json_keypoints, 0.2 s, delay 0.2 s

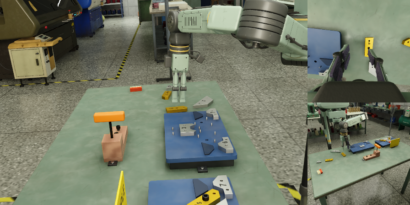R 619 -45 76, 9 0 -100, 13 -99 1, 52. Base. Camera 632 1030 446, 6 -94 -34, -100 -4 -7
{"arm": {"points": [608.4, -44.8, 195.4, 614.2, -9.0, 75.5, 623.8, -80.0, 76.2]}, "base": [0.0, 0.0, 0.000]}

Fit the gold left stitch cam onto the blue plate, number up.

{"arm": {"points": [621.4, -82.7, 179.8, 616.2, -46.8, 60.0, 626.3, -117.8, 59.7]}, "base": [0.1, 0.0, 0.000]}
